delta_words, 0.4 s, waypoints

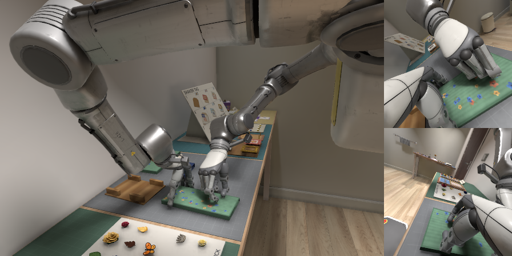R 68 400 652, 12 96 -27, -62 -14 -77, 12, tips 16 31 123, 18 71 124, 7 47 80, -11 44 71. L -49 407 698, -1 100 -2, -42 -2 -91, 104, tips 9 11 133, 24 -111 135, 7 -110 135, -11 -111 131. Camera 426, -1 27 96, 100 4 0

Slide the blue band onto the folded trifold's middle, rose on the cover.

R right 0 open 1t500500500i500500499m500500500r500500500 L up 1 tipnear 1 tipleft 1 close 14t498487502i500506501m500503500r500503501
